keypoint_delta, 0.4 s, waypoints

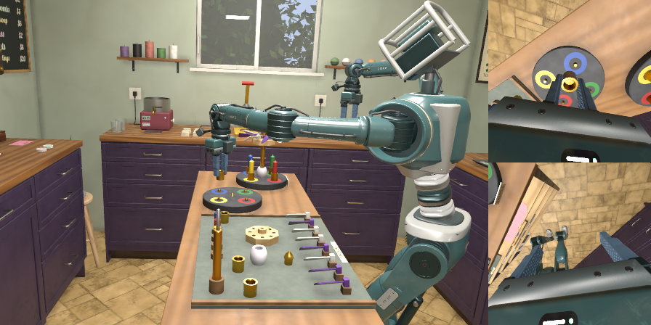R 454 228 1725, 0 100 0, 58 0 81, 110. L -68 382 1378, 1 100 -1, 64 0 77, 28. Base. Camera 1368, 1 24 97, 100 -4 0

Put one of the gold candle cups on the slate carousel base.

R500500500 L495525513481499479517499521 B500500500
